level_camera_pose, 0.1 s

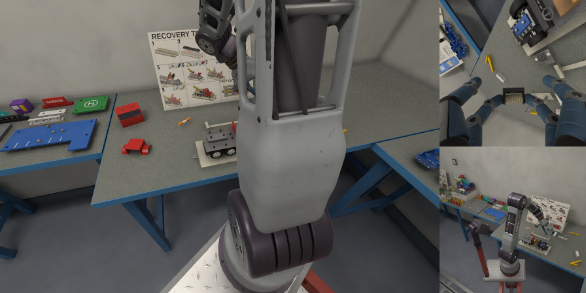R 158 324 548, 69 72 5, -68 63 37, 104, tips 18 -61 147, 18 59 146, -18 27 148, -18 -24 147. Base. Camera 1271, 0 73 68, 100 0 0
R539581387569572505432563537104t500500500i500500500m500500500r500500500 B500500500

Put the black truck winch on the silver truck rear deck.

R527581376569572510442546568104m500491498r500510498
